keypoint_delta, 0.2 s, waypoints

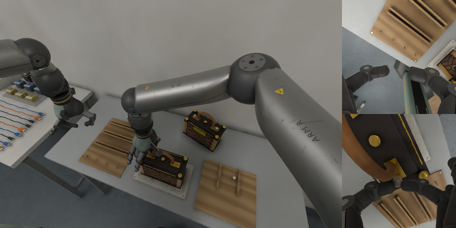R -95 605 319, 0 100 0, -70 0 -71, 7, tips 0 -15 129, 23 78 145, 0 10 131, -23 82 144. L -358 508 384, 0 100 0, 98 0 18, 25, tips 0 22 129, 23 -98 133, 0 -21 131, -23 -103 129. Base. Camera 760, 0 75 66, 100 0 0

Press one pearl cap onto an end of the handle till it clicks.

R499500501494500494504500504t500507495i500500500m500488493r500500500 L501500500503500500494499499t500500500i500496496m500500499r500500500 B500500500
